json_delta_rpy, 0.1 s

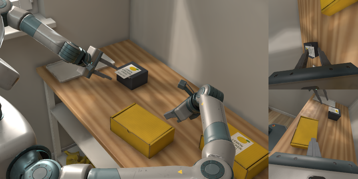R 644 -165 151, 4 67 -74, 99 6 11, 0. L 678 217 145, 76 -10 -65, -65 -2 -76, 42. Base. Camera -185 -825 1034, 56 58 -59, 73 -68 3

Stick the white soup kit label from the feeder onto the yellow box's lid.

{"right": {"position": {"x": 1.0, "y": 0.0, "z": 0.0}, "rotation": {"roll": 0.1, "pitch": 0.9, "yaw": -0.2}}, "left": {"position": {"x": 9.9, "y": 3.6, "z": -11.8}, "rotation": {"roll": 0.4, "pitch": -0.5, "yaw": 0.2}}}
